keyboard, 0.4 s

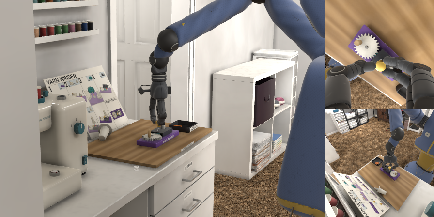R -13 562 2062, 0 100 0, -21 1 98, 15, tips 0 -20 157, 15 17 160, -15 17 160. Camera 1426, 0 23 97, 100 0 0

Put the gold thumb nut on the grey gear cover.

> a1 f1 s1 x14
